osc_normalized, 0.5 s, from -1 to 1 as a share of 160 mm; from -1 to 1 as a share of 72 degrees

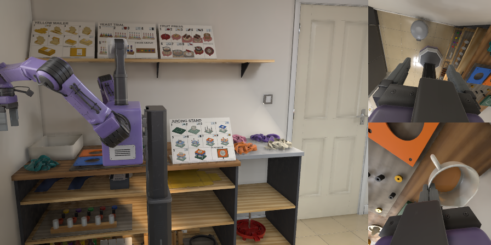R 177 -746 971, -1 1 -100, 74 -68 -1, 6. L 499 97 1208, 0 0 -100, 0 -100 0, 94. Base. Camera -18 1323 1417, -17 -97 -17, -99 17 0

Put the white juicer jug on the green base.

[0.032, -0.098, 0.021, 0.000, 0.002, 0.199, 1.00, 0.000, 0.000, 0.000, 0.000, 0.000, 0.000, -1.00, 0.000, 0.000, 0.000]
